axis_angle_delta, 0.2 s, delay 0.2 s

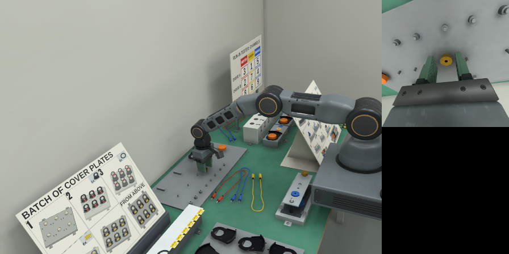R 672 36 35, 0 0 -100, 9 100 0, 41. Base. Camera -15 1154 878, 49 -75 -44, -86 -50 -11

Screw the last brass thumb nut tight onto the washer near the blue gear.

position: 0.1 0.1 -1.2; rotation: 0.08 -1.00 0.02 0.1
base: 0.0 0.0 0.0
